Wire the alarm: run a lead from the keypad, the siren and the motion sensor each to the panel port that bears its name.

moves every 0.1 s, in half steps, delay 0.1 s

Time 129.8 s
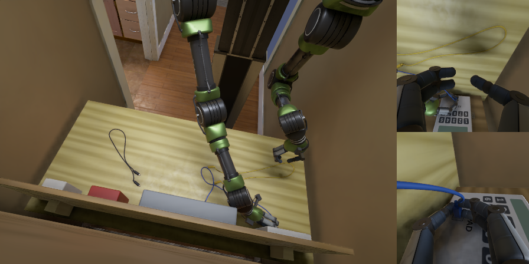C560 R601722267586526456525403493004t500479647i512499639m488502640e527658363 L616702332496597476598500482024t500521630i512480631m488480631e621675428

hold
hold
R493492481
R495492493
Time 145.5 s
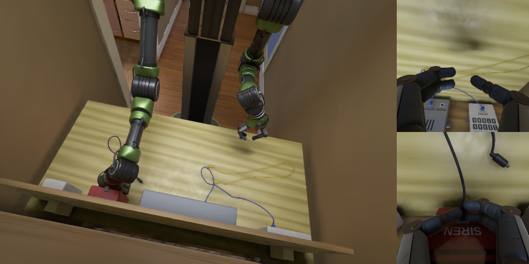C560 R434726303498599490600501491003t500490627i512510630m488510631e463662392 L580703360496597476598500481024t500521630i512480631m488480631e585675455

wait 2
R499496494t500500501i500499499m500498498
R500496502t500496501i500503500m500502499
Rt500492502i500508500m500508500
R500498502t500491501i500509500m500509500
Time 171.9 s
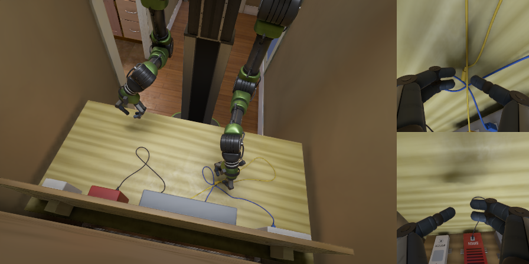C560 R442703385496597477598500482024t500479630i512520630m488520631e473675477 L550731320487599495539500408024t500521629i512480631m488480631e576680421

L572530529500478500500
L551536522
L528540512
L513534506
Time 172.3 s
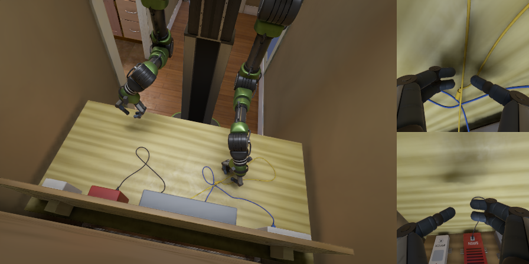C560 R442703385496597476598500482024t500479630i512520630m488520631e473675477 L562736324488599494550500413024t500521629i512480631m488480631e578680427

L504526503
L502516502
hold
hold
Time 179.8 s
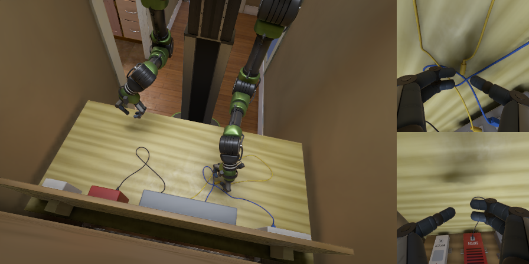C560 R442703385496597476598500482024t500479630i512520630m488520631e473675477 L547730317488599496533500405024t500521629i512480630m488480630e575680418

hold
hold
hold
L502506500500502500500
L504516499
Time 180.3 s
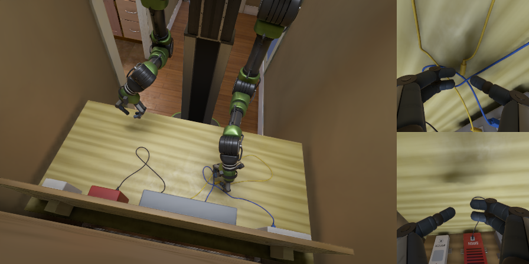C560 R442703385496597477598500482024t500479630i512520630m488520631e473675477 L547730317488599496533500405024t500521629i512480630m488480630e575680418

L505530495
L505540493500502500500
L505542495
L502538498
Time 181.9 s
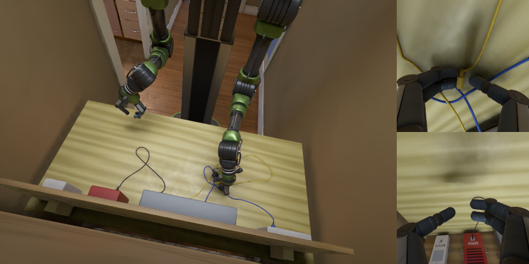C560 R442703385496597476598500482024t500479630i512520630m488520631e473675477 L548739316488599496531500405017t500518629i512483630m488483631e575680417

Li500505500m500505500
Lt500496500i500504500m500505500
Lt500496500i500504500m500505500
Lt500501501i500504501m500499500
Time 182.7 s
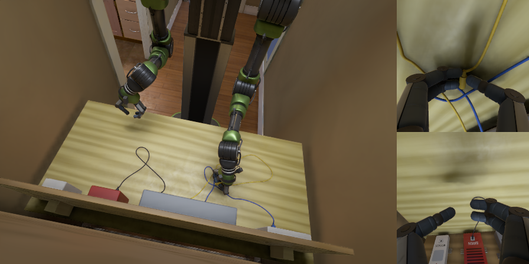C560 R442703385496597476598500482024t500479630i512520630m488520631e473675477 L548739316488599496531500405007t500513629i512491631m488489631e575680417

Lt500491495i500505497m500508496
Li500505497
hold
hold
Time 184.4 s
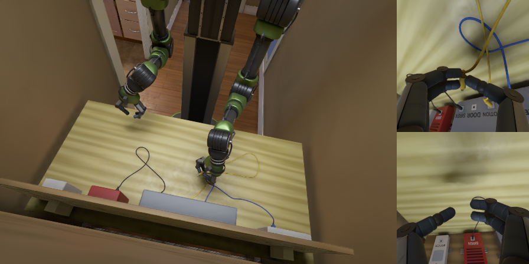C560 R442703385496597477598500482024t500479630i512520630m488520631e473675477 L522717323464593503551523417004t500511628i512491630m488490630e570679412

L333478537526454530500
L331492537528452529500
L331502537529450525500
L331514537529450521500
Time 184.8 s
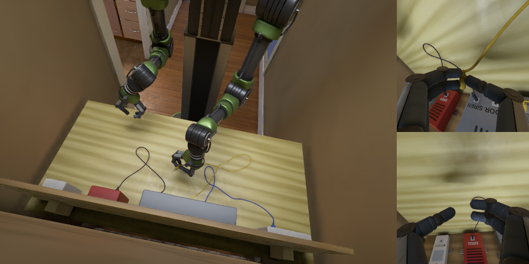C560 R442703385496597477598500482024t500479630i512520630m488520631e473675477 L499713328449586505563540434004t500511628i512491630m488490630e562676406

L333520537528450516500
L343524535526452514500
L355524533525456512500
L387520527521466509500
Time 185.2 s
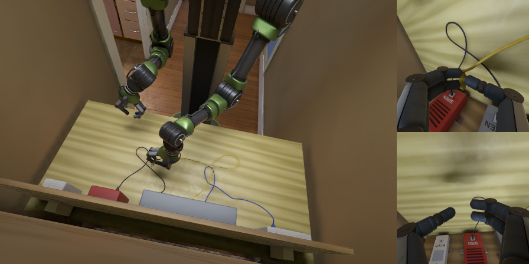C560 R442703385496597477598500482024t500479630i512520630m488520631e473675477 L468716334439579502573558463004t500511628i512491630m488490630e550672400

L420514520515476506500
L455508513
L481502505504492503500
L495500503
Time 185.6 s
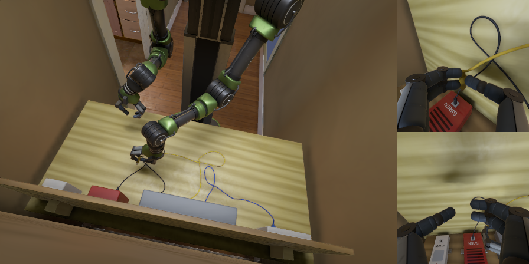C560 R442703385496597477598500482024t500479630i512520630m488520631e473675477 L453719337436576499575563481004t500511628i512491630m488490630e542668397

hold
hold
hold
B501497500
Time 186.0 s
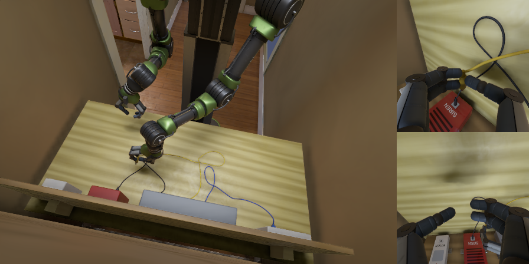C560 R442703385496597477598500482024t500479630i512520630m488520631e473675477 L452719337435576499575564482004t500511628i512491630m488490630e541667397

B504489500
B508478500
B511466500
B514456500
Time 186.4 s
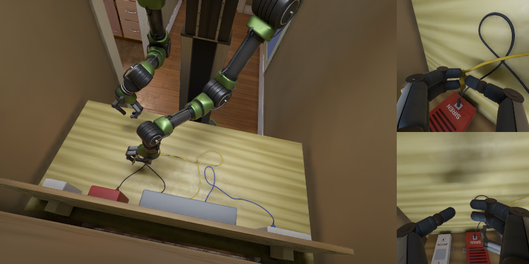C560 R439702385495597476598500482024t500479630i512520630m488520631e468675476 L448719337435576499575564482004t500511628i512491630m488490630e536667396

B517448499
B519443499
B520441500
B520442500
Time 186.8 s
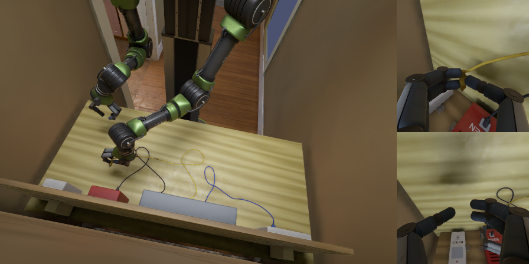C560 R411703381496597477598500482024t500479630i512520630m488520631e446675473 L421719333435576499575564482004t500511628i512491630m488490630e514667393

B519445500
L504498503 B517450499
B514457500
B511467500
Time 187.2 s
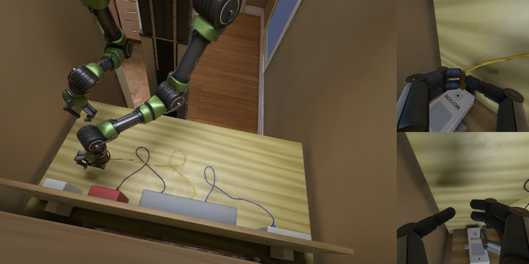C560 R387703378496597477598499482024t500479630i512520630m488520631e421675470 L396719330435576499575563482004t500511628i512491630m488490630e489668389

B507478500
B503490499
hold
hold
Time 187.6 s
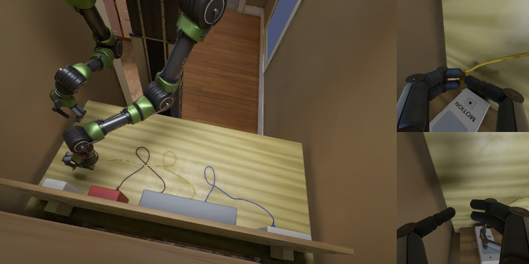C560 R378703377496597477598499482024t500479630i512520630m488520631e410675468 L388719329435576499575563482004t500511628i512491630m488490630e478668388

hold
hold
hold
hold
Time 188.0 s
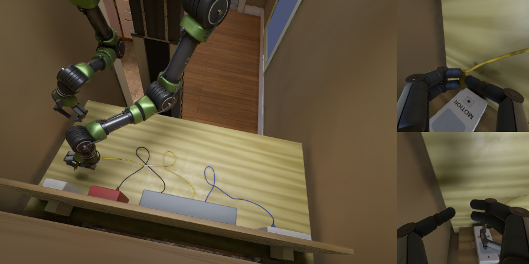C560 R379703377496597477598500482024t500479630i512520630m488520631e411675468 L389719329435576499575564482004t500511628i512491630m488490630e478667388

hold
hold
hold
L507508493
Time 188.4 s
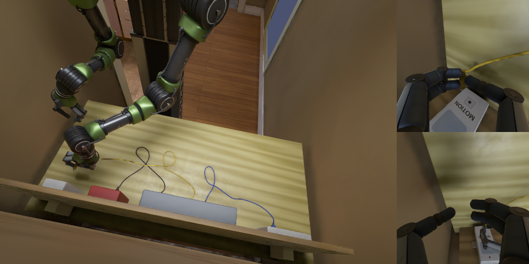C560 R379703377496597477598500482024t500479630i512520630m488520631e410675468 L388719329435576499575564482004t500511628i512491630m488490630e478667388

L511520483
L507528467
L503532454
L499526455
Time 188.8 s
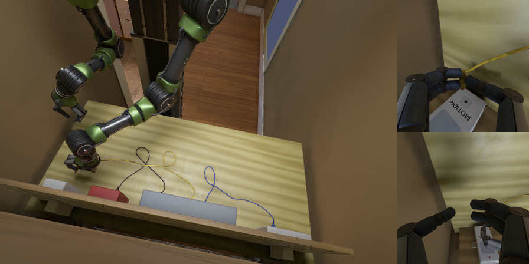C560 R379703377496597477598500482024t500479630i512520630m488520631e410675468 L389722326435576499575564482004t500511628i512491630m488490630e478667387

L499520464
L499510480
hold
hold
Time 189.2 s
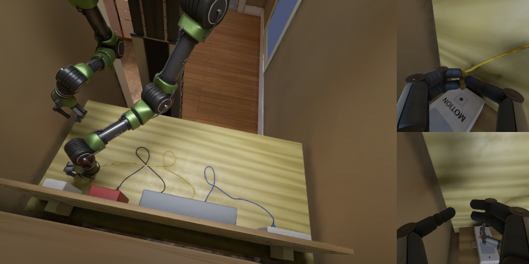C560 R379703377496597477598500482024t500479630i512520630m488520631e410675468 L389726320435576499575564482004t500511628i512491630m488490630e475664382

hold
hold
L501498494
L500498488500498500500
L496498475502498500500
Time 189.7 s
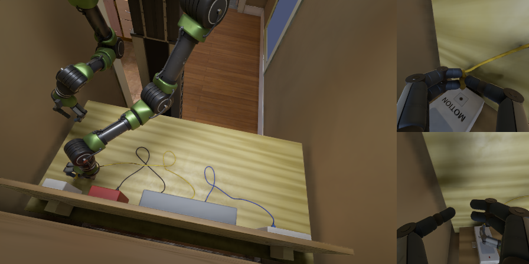C560 R379703377496597477598500482024t500479630i512520630m488520631e410675468 L389726320435576499575564482004t500511628i512491630m488490630e475663382

L493498467
L493496465
L495498467
L496496471
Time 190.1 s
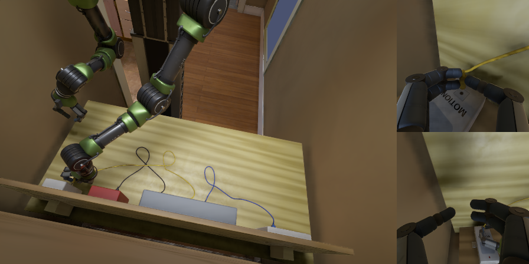C560 R379703377496597477598500482024t500479630i512520630m488520631e410675468 L387726314435576499575564483004t500511628i512491630m488490630e472660378

L498496475
L499496478
L500494474500498502500
L500496474
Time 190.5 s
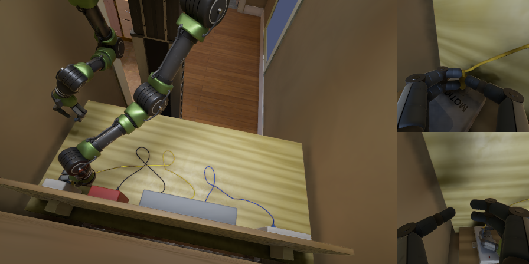C560 R379703377496597476598500482024t500479630i512520630m488520631e410675468 L387726312435576499575564483004t500511628i512491630m488489630e470657375

L500496476
hold
hold
hold
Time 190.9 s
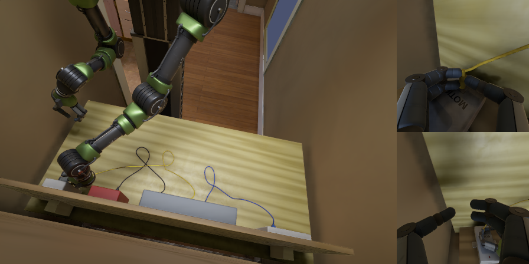C560 R379703378496597476598500482024t500479630i512520630m488520631e410675468 L387726310435576500575564484004t500511628i512490630m488489631e470655373

L503494492
L504494501t500497498i500502498m500504497
L504494503t500504500i500495499m500497499
Lt500509502i500491501m500492500
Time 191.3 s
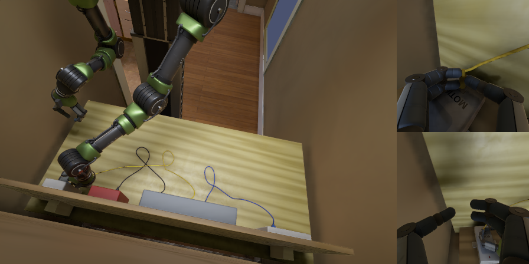C560 R379703377496597476598500482024t500479630i512520630m488520631e410675468 L387726310435576499575564484005t500511628i512490630m488489631e470656374

Lt500510502i500490501m500491501
Li500493501m500491501
Lt500503500i500497500m500492500
Lm500494500
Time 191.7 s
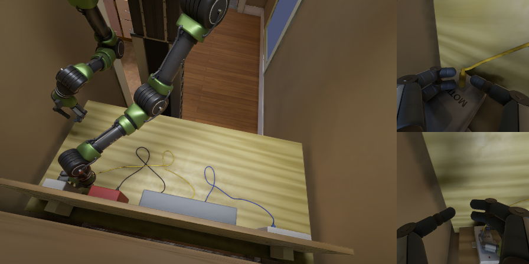C560 R379703377496597477598500482024t500479630i512520630m488520631e410675468 L387725310435576499575564484024t500521629i512480631m488481631e471657374

Lm500499500
Lm500502500
Lm500503500
hold
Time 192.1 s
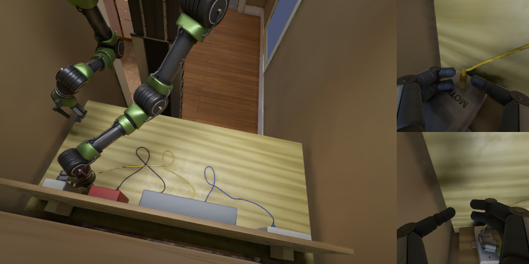C560 R379703377496597477598500482024t500479630i512520630m488520631e410675468 L387725310435576499575564484025t500521629i512480631m488478630e471657374

Lt500505500i500495500m500496500
L506494503499500496500t500513502i500486502m500487502
L512488504499500492500t500517508i500483508m500484508
L519476507498500486500m500487507
L528464514495500477500
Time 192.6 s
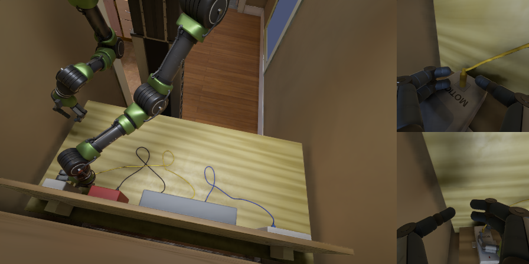C560 R379703377496597477598500482024t500479630i512520630m488520631e410675468 L387725310436577499576563484046t500532632i512469634m488469633e470657374

L537444538491502464500
L548430558489502452500
L583438543486502456500
L622454512487500468500
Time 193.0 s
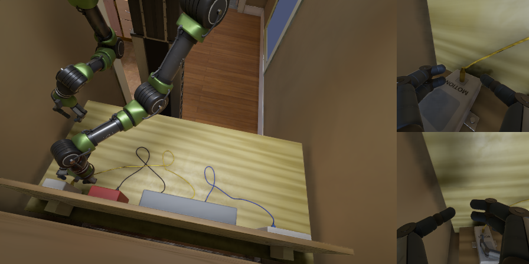C560 R379703377496597477598500482024t500479630i512520630m488520631e410675468 L393718315449586496585549481059t500539637i512462638m488463638e470659378

L656472487487500480500
L672480475488502486500
L677480482490502488500
L677478490489502490500
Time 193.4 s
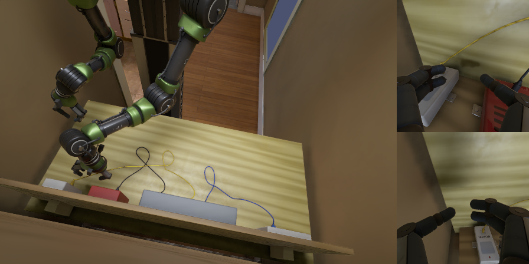C560 R379703377496597476598500482024t500479630i512520630m488520631e410675468 L413712315463592490591535478060t500539637i512462638m488463638e480667384

L675474504490500488500
L676472514490500488500
L672468525490498486500
L671464535492496487500
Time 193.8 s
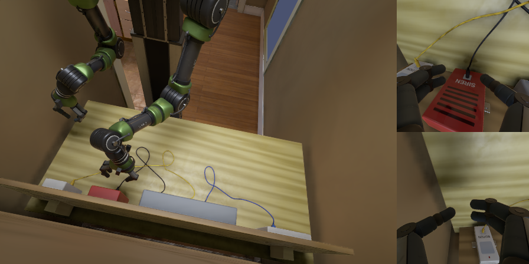C560 R379703377496597477598500482024t500479630i512520630m488520631e410675468 L441708314467593485593528475060t500539637i512462638m488463638e494674392

L665460547494496487500
L656460553494496487500
L637462557496496487500
L613466553496496489500
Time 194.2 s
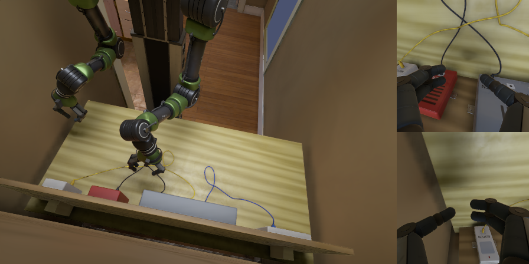C560 R379703377496597477598500482024t500479630i512520630m488520631e410675468 L467702319474594480595521476060t500539637i512462638m488463638e506679404

L583472543497496492500
L556480531
L532488519
hold
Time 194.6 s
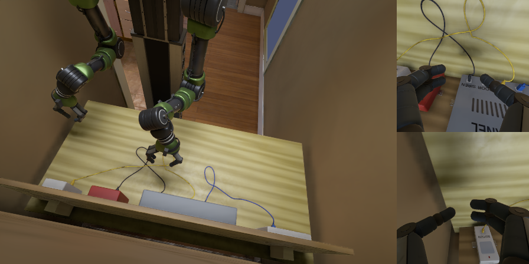C560 R379703377496597477598500482024t500479630i512520630m488520631e410675468 L483698326479595478596516477060t500539637i512462638m488463638e512680412

L506498503500500498500
L502498502
hold
hold
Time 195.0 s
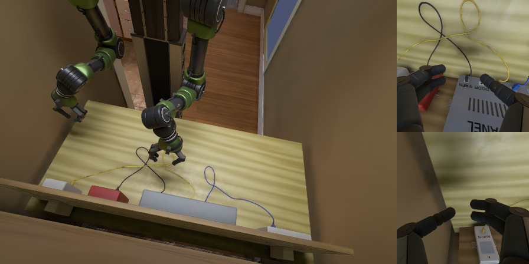C560 R379703377496597477598500482024t500479630i512520630m488520631e410675468 L485697327480595478596515477060t500539637i512462638m488463638e512680413

hold
hold
hold
hold
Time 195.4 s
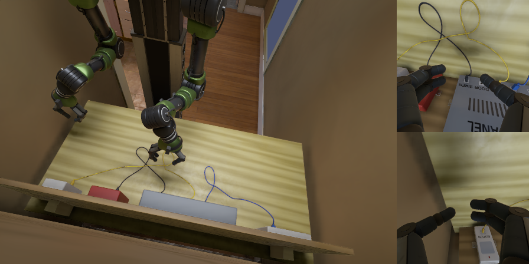C560 R379703377496597477598500482024t500479630i512520630m488520631e410675468 L485697328480595478596515477060t500539637i512462638m488463638e512680413

hold
hold
hold
hold
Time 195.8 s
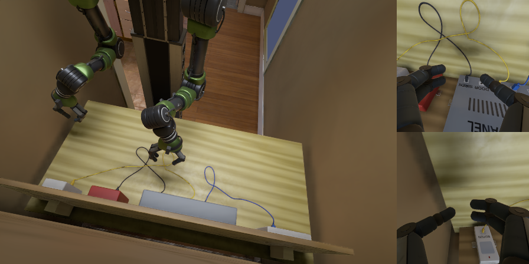C560 R379703377496597477598500482024t500479630i512520630m488520631e410675468 L485697328480595478596515477060t500539637i512462638m488463638e512680413

done
